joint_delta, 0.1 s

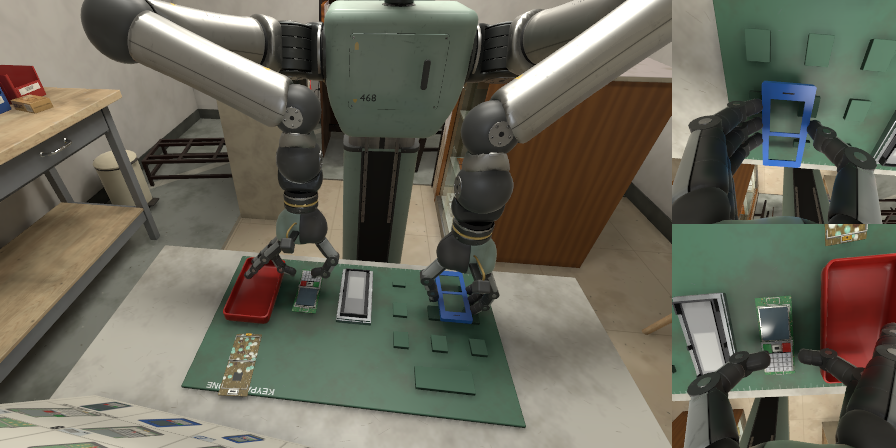R joints 111 38 -119 129 -68 -8 -89, 447 -173 45, 19 0 -98, -6 -100 -1, 28, tips 0 -23 129, 23 102 130, 0 22 131, -23 102 129. L joints 118 19 -128 111 -56 14 -96, 483 108 45, 0 3 -100, -7 -100 -3, 49, tips 0 36 145, 23 -31 147, 0 -31 147, -23 -31 147. Torso joints 710. Base. Camera 917 -84 543, -79 -4 -62, -5 100 0

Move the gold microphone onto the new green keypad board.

R501525494408501568379501t500499500i500499501m500498499r500500500 L500500500499500500499485t500493499i500505499m500505499r500505499 B500500500
